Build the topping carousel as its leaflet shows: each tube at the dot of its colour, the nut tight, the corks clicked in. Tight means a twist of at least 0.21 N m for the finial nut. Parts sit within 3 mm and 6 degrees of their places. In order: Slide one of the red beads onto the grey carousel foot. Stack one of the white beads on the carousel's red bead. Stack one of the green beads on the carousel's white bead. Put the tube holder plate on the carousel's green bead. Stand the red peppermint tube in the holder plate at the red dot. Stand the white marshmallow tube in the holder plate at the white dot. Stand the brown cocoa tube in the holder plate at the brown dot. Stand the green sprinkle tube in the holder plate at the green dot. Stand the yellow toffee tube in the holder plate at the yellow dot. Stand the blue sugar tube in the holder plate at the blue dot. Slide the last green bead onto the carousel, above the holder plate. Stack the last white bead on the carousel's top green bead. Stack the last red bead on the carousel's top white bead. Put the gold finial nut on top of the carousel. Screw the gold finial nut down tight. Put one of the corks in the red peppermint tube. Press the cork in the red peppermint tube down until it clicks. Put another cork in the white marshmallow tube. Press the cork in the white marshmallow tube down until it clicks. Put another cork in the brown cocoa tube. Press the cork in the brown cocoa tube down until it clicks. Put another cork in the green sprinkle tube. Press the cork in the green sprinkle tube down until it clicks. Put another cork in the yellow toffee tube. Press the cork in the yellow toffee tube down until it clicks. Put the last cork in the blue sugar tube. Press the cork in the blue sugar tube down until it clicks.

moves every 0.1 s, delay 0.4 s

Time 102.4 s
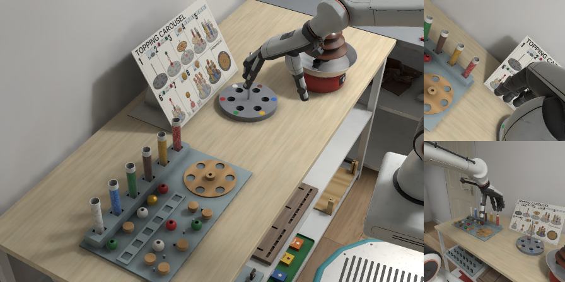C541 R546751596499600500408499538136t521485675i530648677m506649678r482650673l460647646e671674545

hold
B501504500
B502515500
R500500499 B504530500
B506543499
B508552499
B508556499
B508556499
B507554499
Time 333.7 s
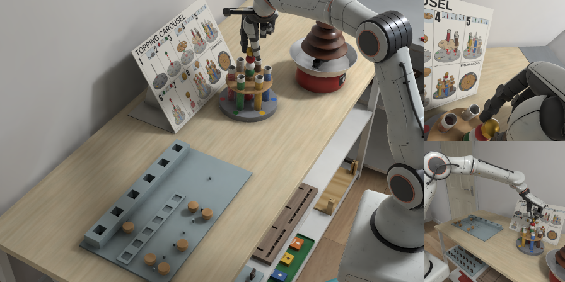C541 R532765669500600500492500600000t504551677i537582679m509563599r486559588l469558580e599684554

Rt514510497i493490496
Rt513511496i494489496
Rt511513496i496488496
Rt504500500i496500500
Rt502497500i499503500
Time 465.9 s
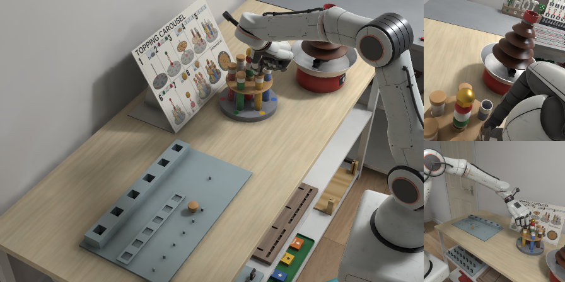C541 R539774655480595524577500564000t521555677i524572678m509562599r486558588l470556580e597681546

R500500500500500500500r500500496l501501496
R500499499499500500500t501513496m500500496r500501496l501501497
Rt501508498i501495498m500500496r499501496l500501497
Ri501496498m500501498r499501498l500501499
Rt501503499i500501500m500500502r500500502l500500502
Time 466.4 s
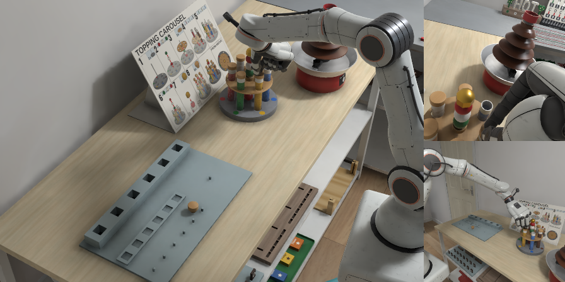C541 R539775655480595525577499564000t521556677i524572678m509562598r486558587l470557579e597681545

Rt500504499i499503501m500500506r500499506l501498505
Rm500500507r500499507l501498506
R501494499t501505499i500501500m500500506r500499505
R501488499t501509498i501495498m500500502r500500501l500500501
R501484499t501508498m500500499r500500498l500501499
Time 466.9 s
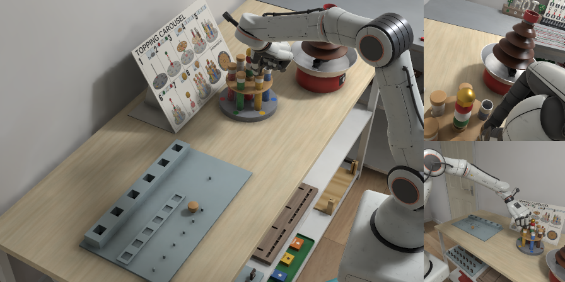C541 R539775655480595524577500564000t521554678i524571678m509562596r486558586l469557578e597681546

R501485499t501504499i500502500m500500499r500500499l501500500
R500490499499500500500m500500502r500500502l501500501
Rr500500503l501499502
R501499500m500500503l500500502
hold
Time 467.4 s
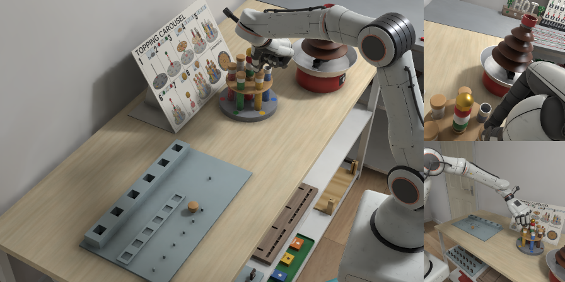C541 R539770655480595524577500564000t521555678i524571678m509562602r486557590l469556582e598680544

Rt500504499r500500501
hold
hold
Ri499503501
hold
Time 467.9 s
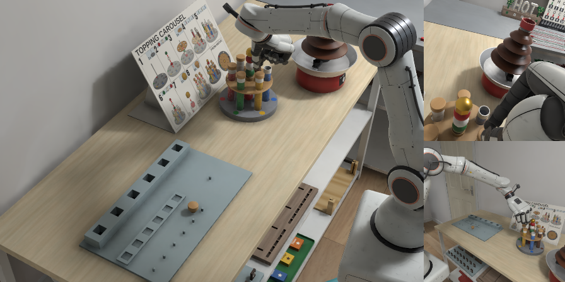C541 R539768655480595523577500564000t521554678i524571678m509562605r486557593l470556584e598680544

hold
Rt501504498i501499499
hold
Rt501505498i501496498m500500499r500500499l500500499
R501498499i500496499m500500498r500500498l500500498
R500495497t500496500i499504500m500500499r500500499l501500499
R497494492t500484501i498516501m500500501r500500501l501500501
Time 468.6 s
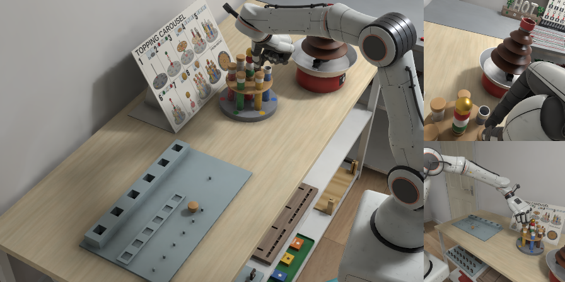C541 R539768655480595523577500564000t521557676i524575679m509562605r486557593l470556584e598680544

R492498482t500478500i498521500r500500502
R488505471t500483500i498517500
R483510461
R480513455
R479514452
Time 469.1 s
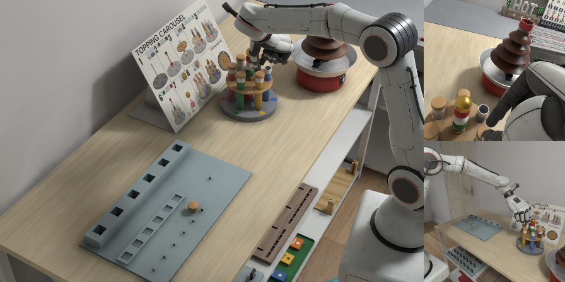C541 R537767652480595523577500564011t521543677i522589679m509562605r486557593l470556584e599680543

R479514453
R479514452t500501500
R479513453
R479513452498500499500
R478513452
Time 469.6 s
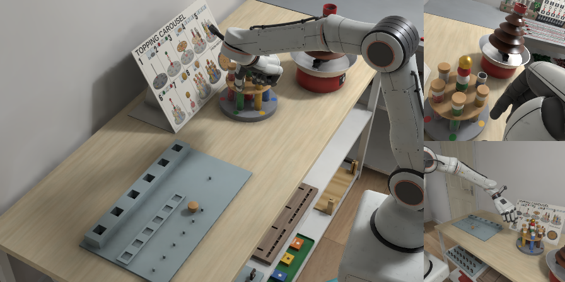C541 R526774628480595524577500564024t521535677i521597679m509562605r486557594l470556584e597678535

R478513452
R479512452
R479512452
R478512451
R478512452500500500500
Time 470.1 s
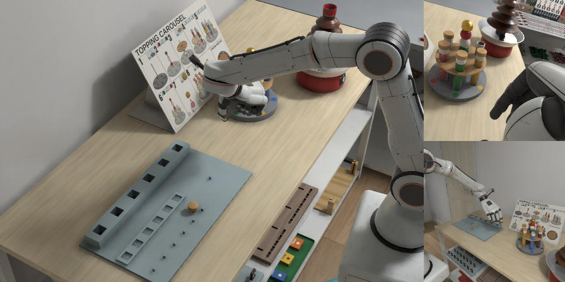C541 R514781602482595524577499563023t521536677i521597679m509562605r486557594l470556584e591679529

R479513453
R479513453
R479512453499499501500
R478512452
R479513453499500501500
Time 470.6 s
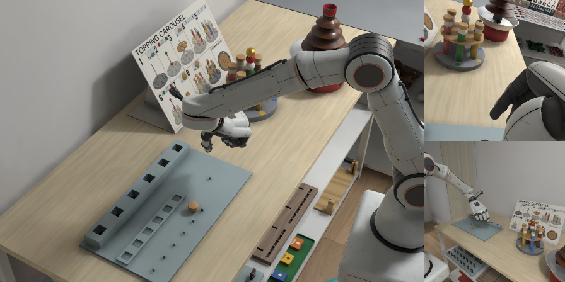C541 R502788576482595525578498563023t521536677i521597679m509562605r486557594l470556584e582683522

R480514454
R483514461
R489513473499499501500
R494511485
R498506494
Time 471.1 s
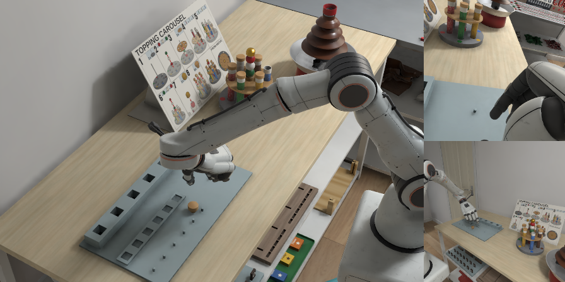C541 R491796550482595525578499563023t521536677i521597679m509562605r486557594l470556584e571690514

R500501499499500501500
hold
R501499501
hold
hold
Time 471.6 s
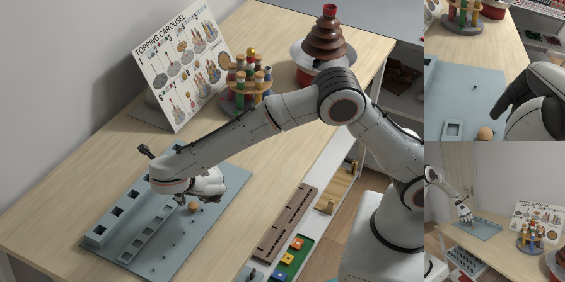C541 R487800542481595525578499563023t521536677i521597679m509562605r486557594l470556584e567693510

R501499501
R501500502
hold
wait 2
R504506502
R506514503
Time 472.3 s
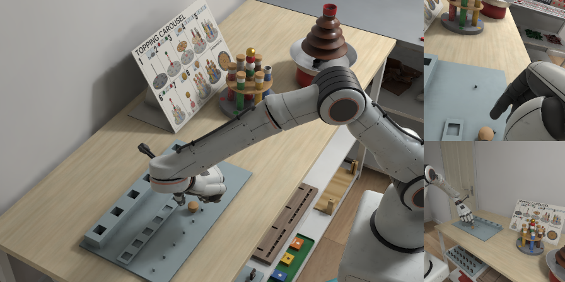C541 R487801542481595524578500563023t521536677i521597679m509562605r486557594l470556584e567693510

R506518503
R504516502
R503515501
R502512501
R502506501
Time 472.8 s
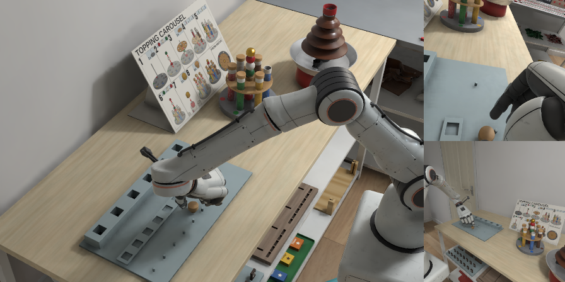C541 R488806543481595524578500563023t521536677i521597679m509562605r486557594l470556584e566694511

hold
hold
R501499500
Rt500503500i500496500
Rt500508500i500494500
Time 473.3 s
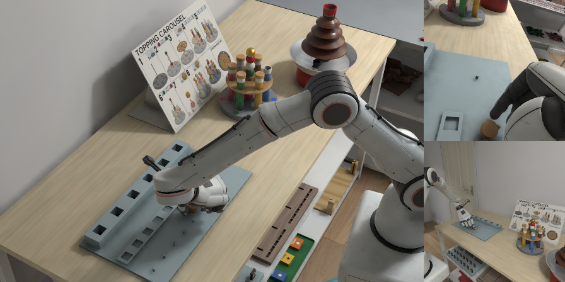C541 R489811543481595524578500563023t521536677i521597679m509562605r486557594l470556584e565696511

Rt500510500i500494499
Rt500504500i500494499
Rt500499500i500498500
Rt501502499i501496499r500500499
Rt501507498i501493498m500500496r500500496l500500497
Rt501508498l501500496
